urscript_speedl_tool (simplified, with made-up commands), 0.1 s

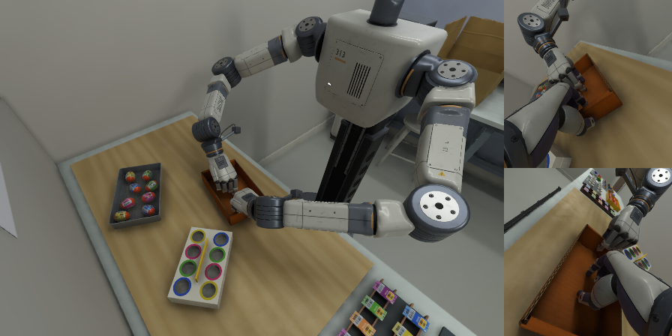R -69 660 545, 2 100 -4, 52 -4 -85, 20, tips 17 23 124, 15 71 125, 6 44 74, -10 41 66, -22 39 60. L -4 650 441, -8 99 13, 52 15 -84, 4, tips 16 -35 124, 16 -62 124, 6 -46 62, -11 -43 56, -22 -42 51. Base. Camera 688, 1 71 70, 100 -2 0

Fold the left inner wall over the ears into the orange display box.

right: speedl(in_tool([0.000, 0.000, 0.000, 0.00, 0.00, 0.00]), a=5)
right: rq_move(187)
right: set_thumb([-0.010, -0.005, 0.000])
right: set_index([0.000, 0.000, 0.000])
right: set_middle([0.000, 0.000, 0.000])
right: set_ring([0.000, 0.000, 0.000])
right: set_little([0.000, 0.000, 0.000])
left: speedl(in_tool([0.000, 0.000, 0.000, 0.00, 0.00, 0.00]), a=5)
left: rq_move(255)
left: set_thumb([-0.001, -0.009, -0.010])
left: set_index([0.000, 0.000, 0.000])
left: set_middle([0.000, 0.000, 0.000])
left: set_ring([0.000, 0.000, 0.000])
left: set_little([0.000, 0.000, 0.000])
set_base([0.000, 0.000, 0.00])
